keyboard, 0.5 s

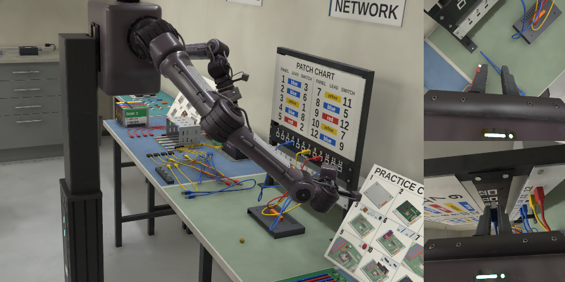R 398 571 1465, 31 0 95, 0 100 0, 11. L 121 518 1824, 39 90 -18, -43 1 -90, 23. Base. Camera 805, 1 31 95, 100 -4 0

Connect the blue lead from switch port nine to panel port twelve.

R> d10 w6 x11
